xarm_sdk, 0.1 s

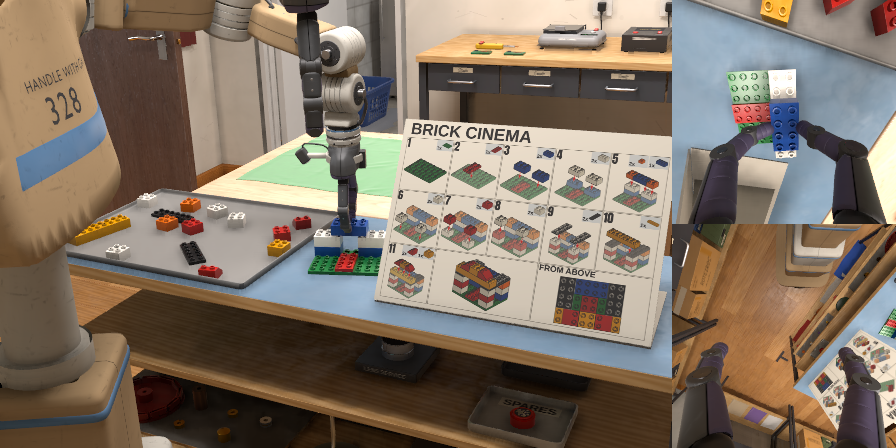R 375 -164 410, 0 0 -100, 0 100 0, 126, tips 0 -74 146, 0 74 147. L 437 396 70, 2 4 -100, 23 97 4, 25, tips 0 22 144, 0 -19 145. Base. Camera 362 -989 594, 3 93 -36, 100 -6 -5
right.set_servo_cartesian([374.6, -163.5, 410.2, -179.9, 0.0, 180.0])
right.set_gripper_position(850)
right.move_thumb(0.0, -74.4, 146.1)
right.move_index(0.0, 73.6, 146.7)
left.set_servo_cartesian([436.9, 396.1, 70.3, 177.5, 0.5, 166.6])
left.set_gripper_position(165)
left.move_thumb(0.0, 22.2, 144.5)
left.move_index(0.0, -18.9, 145.0)
base.move(0.0, 0.0, 0.0)

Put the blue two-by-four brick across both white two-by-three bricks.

right.set_servo_cartesian([374.4, -164.3, 410.1, -179.9, 0.0, 180.0])
left.set_servo_cartesian([436.6, 395.6, 58.3, 177.5, 0.5, 166.6])
left.set_gripper_position(66)
left.move_thumb(0.0, -6.9, 130.4)
left.move_index(0.0, 21.4, 121.4)
